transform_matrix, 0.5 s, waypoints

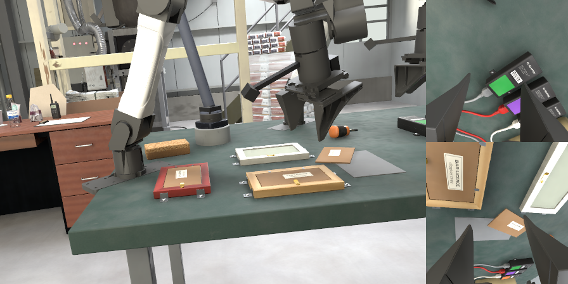R 369 -85 84, -5 32 -94, -96 23 13, 75. L 398 294 110, -6 -3 -100, -6 100 -2, 75. Camera 769 -663 232, -74 64 -22, 66 74 -9
right matrix: -0.261 -0.964 -0.054 0.369 -0.918 0.230 0.324 -0.085 -0.300 0.134 -0.945 0.084; gripper: 0.075
left matrix: -0.997 -0.059 -0.058 0.398 -0.057 0.998 -0.027 0.294 0.060 -0.023 -0.998 0.110; gripper: 0.075

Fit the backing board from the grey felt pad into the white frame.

right matrix: 0.240 -0.956 -0.167 0.361 -0.866 -0.289 0.409 -0.001 -0.439 0.046 -0.897 0.063
